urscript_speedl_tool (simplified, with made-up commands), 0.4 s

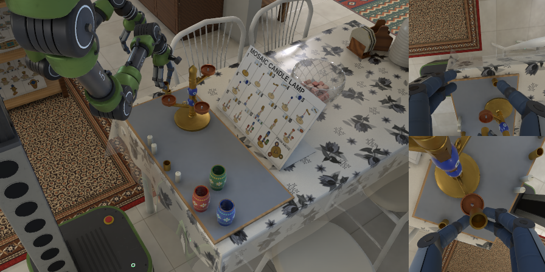R -119 947 1189, 7 98 -18, -47 -13 -87, 18, tips 0 -18 145, 12 18 146, -12 16 146. L -244 904 1368, 0 100 0, 93 0 37, 66, tips 0 42 146, 12 -41 146, -12 -41 147. Base. Camera 1892, 2 72 69, 100 -3 0

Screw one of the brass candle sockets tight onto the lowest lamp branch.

right: speedl(in_tool([-0.011, -0.005, 0.037, 0.00, 0.00, -0.03]), a=5)
right: rq_move(249)
right: set_thumb([0.000, 0.000, 0.000])
right: set_index([0.000, 0.000, 0.000])
right: set_middle([0.000, 0.000, 0.000])
left: speedl(in_tool([0.000, 0.000, 0.000, 0.00, 0.00, 0.00]), a=5)
left: rq_move(122)
left: set_thumb([0.000, 0.000, 0.000])
left: set_index([0.000, 0.000, 0.000])
left: set_middle([0.000, 0.000, 0.000])
set_base([0.000, 0.000, 0.000])
